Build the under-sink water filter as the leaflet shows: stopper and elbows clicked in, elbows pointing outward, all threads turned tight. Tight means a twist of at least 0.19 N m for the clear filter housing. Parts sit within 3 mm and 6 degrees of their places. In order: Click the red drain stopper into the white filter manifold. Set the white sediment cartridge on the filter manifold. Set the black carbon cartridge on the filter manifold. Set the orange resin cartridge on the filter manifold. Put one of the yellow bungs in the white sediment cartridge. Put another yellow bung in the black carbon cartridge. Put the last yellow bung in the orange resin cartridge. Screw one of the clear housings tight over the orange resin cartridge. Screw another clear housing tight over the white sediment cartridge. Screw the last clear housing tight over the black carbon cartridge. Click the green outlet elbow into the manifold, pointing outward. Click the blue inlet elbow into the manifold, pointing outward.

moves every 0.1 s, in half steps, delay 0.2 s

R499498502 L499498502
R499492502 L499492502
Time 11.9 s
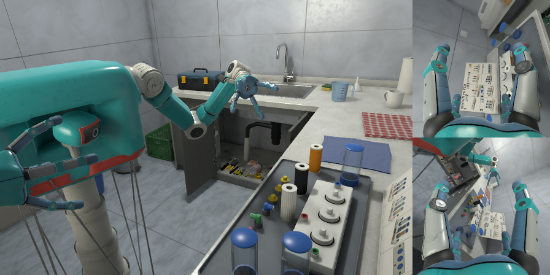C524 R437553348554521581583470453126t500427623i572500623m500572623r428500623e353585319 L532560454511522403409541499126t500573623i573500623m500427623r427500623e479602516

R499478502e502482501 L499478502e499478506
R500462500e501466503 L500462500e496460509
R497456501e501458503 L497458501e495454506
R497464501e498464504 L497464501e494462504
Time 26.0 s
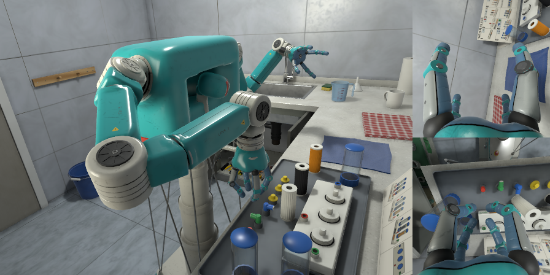C524 R519601386500600500599500514028t500479623i520500623m500521623r480500623e460556346 L608551543539523411413541473126t500573623i573500623m500427623r427500623e538592588

R500578500
R502564501
R500546500
R500530500
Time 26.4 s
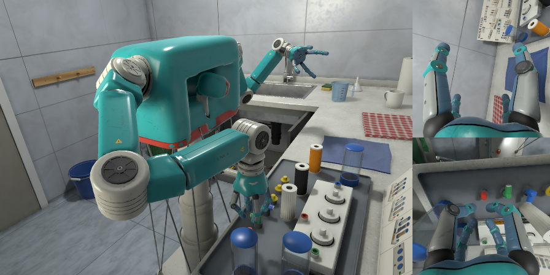C524 R519616386500600500599500514028t500479623i520500623m500521623r480500623e458564348 L608551543539523411413541473126t500573623i573500623m500427623r427500623e538592588

R499514502
R499504502
hold
hold
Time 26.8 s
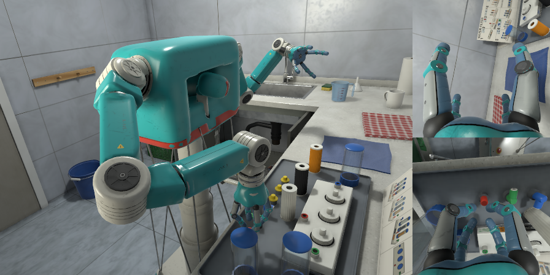C524 R519624386500600500599500514028t500479623i520500623m500521623r480500623e458567350 L608551543539523411413541473126t500573623i573500623m500427623r427500623e538592588

hold
hold
hold
hold
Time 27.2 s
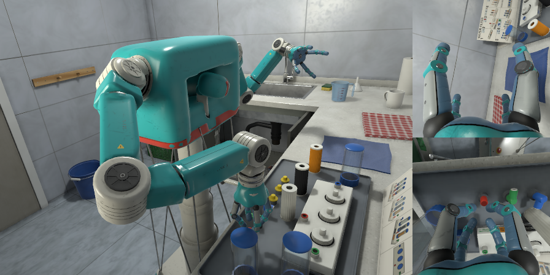C524 R519624386500600500599500514028t500479623i520500623m500521623r480500623e458567350 L608551543539523411413541473126t500573623i573500623m500427623r427500623e538592588

R494510508
R491524516
R493530516
R496530509t500504500i496500500m500496500r504500500
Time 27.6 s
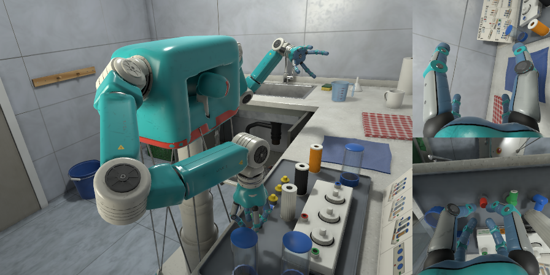C524 R518626388500600500599500515028t500479623i520500623m500521623r480500623e457568350 L608551543539523411413541473126t500573623i573500623m500427623r427500623e538592588

R498524504t500505500i495500500r505500500
R499514502t500505500i495500500m500495500r505500500
Rt500505500i494500500m500495500r506500500
R498500499t500505500i495500500m500495500r505500500
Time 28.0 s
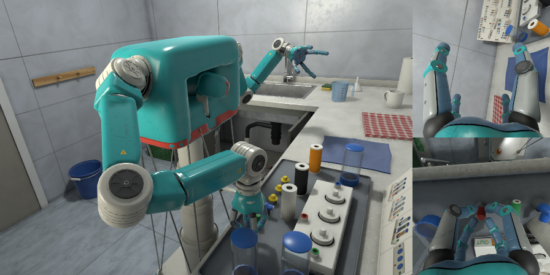C524 R518632389500600500599500515022t500483623i517500623m500518623r483500623e457572352 L608551543539523411413541473126t500573623i573500623m500427623r427500623e538592588

Rt500505500i494500500m500495500r506500500
Rt500505500i499500500m500497500r502500500
Rt500506496i489500494m500490495r511500494
Rt500518488i473500481m500474482r527500481
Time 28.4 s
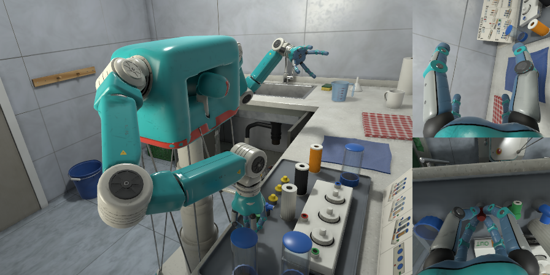C524 R518632389500600500599500514013t500488624i513500624m500514624r487500624e457572352 L608551543539522411413541473126t500573623i573500623m500427623r427500623e538592588

R500496500t500526478i462500466m500463466r537500466
R499482502t500528477i461500463m500462464r538500463
R504466502501502498500t500527478
R523454504503508499500t500526479i462500464r537500465
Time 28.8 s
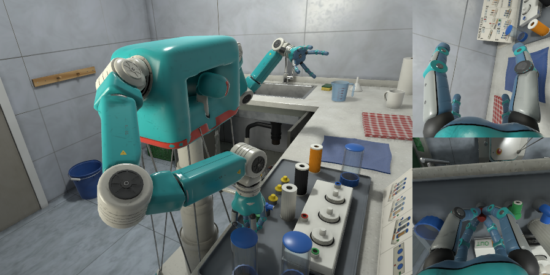C524 R518632389500600500599500514009t500490622i511500623m500513622r489500622e457572352 L608551543539523411413541473126t500573623i573500623m500427623r427500623e538592588

R545448507502514501500
R567446512499520502500
R583446515499524502500 L500498500
R592446515500528500500
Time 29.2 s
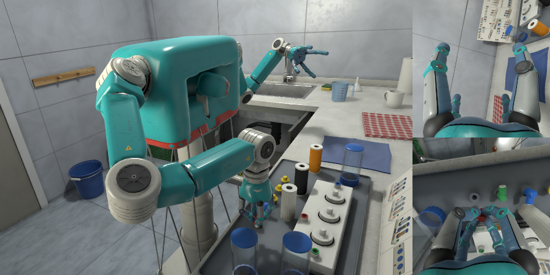C524 R525622390500600500600500507009t500490622i511500623m500513622r489500622e462569352 L608551543539522411413541473126t500573623i573500623m500427623r427500623e538592588

R594454516500528500500
R591470517500526500500
R585488516500524500500
R557514510499520497500
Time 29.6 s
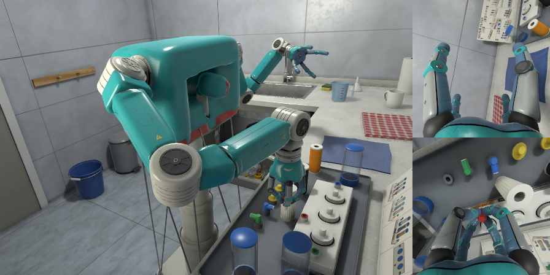C524 R545612394499600500599501486009t500490622i511500623m500513622r489500622e481566358 L608551543539523411413541473126t500573623i573500623m500427623r427500623e538592588

R527532503499514497500
R506530501
R502516501
hold
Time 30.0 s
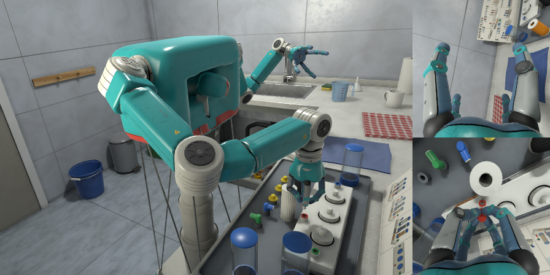C524 R556616395500600500596500473009t500490622i511500623m500513622r489500622e491566366 L608551543539523411413541473126t500573623i573500623m500427623r427500623e538592588

R497500501
hold
hold
hold
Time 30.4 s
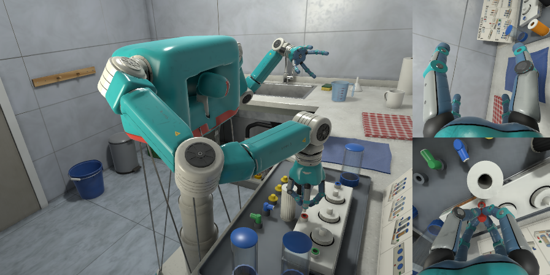C524 R556618396500600500596500473009t500490622i511500623m500513622r489500622e491567366 L608551543539523411413541473126t500573623i573500623m500427623r427500623e538592588

hold
hold
R502506501
R503516499
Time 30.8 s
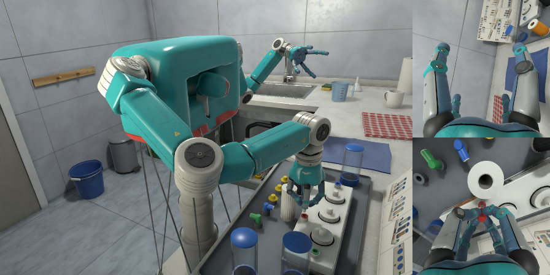C524 R556618395500600500596500473009t500490622i511500623m500513622r489500622e490567366 L608551543539523411413541473126t500573623i573500623m500427623r427500623e538592588

R502518501
R500514500t500525480i462501464m500462464r537501465
R499510502i462501463r537501465
R499506502i462501463r537501465
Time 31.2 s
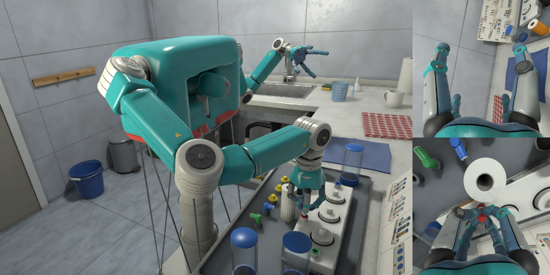C524 R556621395500600500596500473009t500490622i511500623m500513622r489500622e490569367 L608551543539523411413541473126t500573623i573500623m500427623r427500623e538592588

R500502500i462501463r537501465
Ri462501464r537502465
Ri462502464r537502465
Ri462502463r537502465
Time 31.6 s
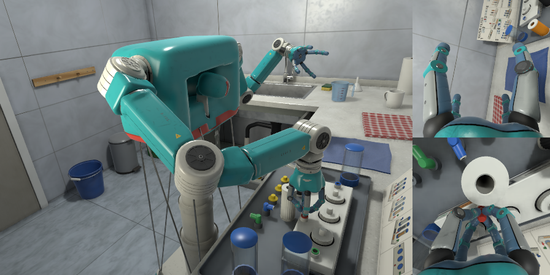C524 R556623395500600500596500473009t500490622i511500622m500513622r489500622e490569367 L608551543539523411413541473126t500573623i573500623m500427623r427500623e538592588

Ri462502463r537502465
R499504502i462502463m500462463r537502465
R499510502i462502463r537502465
R500512500i462502463r537502465
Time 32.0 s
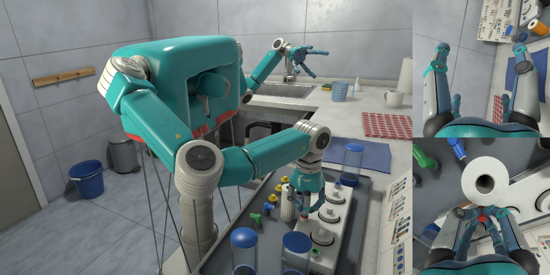C524 R556623395500600500596500473009t500490622i511500622m500513622r489500622e490570367 L608551543539523411413541473126t500573623i573500623m500427623r427500623e538592588

R500514500i462502464r537502465
R499520502i462502464m500462464r537502465
R499524502i463502465r537502466
Rt500526479m500463466r537500465
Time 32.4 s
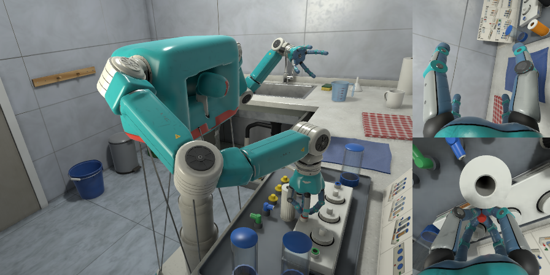C524 R556625395501600499596499473009t500490622i511500622m500512622r489500622e490570368 L608551543539522411413541473126t500573623i573500623m500427623r427500623e538592588

hold
R499514502
R499508502
R499500502
R499492502
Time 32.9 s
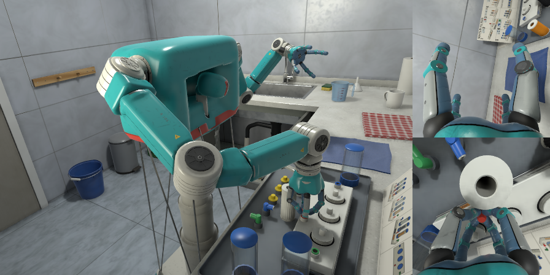C524 R556625395501600499596499473009t500490621i511500622m500512622r489500622e490570368 L608551543539522411413541473126t500573623i573500623m500427623r427500623e538592588

hold
R499492502
hold
hold
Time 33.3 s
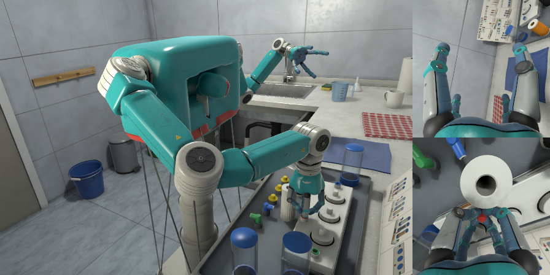C524 R556625395500600500596500473009t500490621i511500622m500512622r489500622e490570368 L609551543539523411413541473126t500573623i573500623m500427623r427500623e538592588

R500494500t500515491i477500485m500478486r522500485
R500496500t500501500i499500500m500499500r501500500
Rt500499500i501500500m500501500r499500500
Rt500498500i502500500m500502500r498500500
Rt500497499i503500499m500503499r497500499
R499496502t500495499i505500499m500505499r495500499
R497484501t500494500i505500500m500505500r494500500
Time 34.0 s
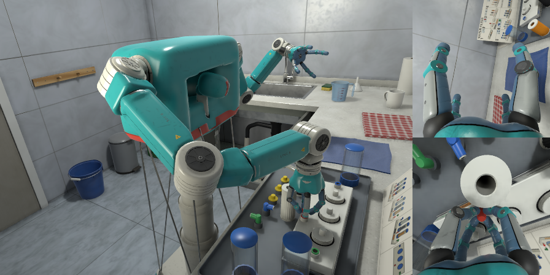C524 R556624395500600500596500473014t500488623i513500623m500515623r487500623e490570368 L608551543539522411413541473126t500573623i573500623m500427623r427500623e538592588

R497472501m500503501r496500501
R498460499
R500450500t500499501
R498454499
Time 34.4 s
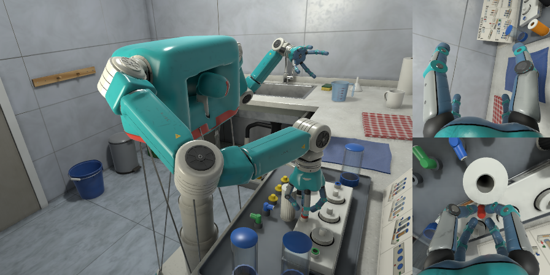C524 R556621395500600500596500473024t500481622i518500623m500519622r481500623e490569367 L608551543539523411413541473126t500573623i573500623m500427623r427500623e538592588

R498468499
R500482500
Re503492497
R499498502
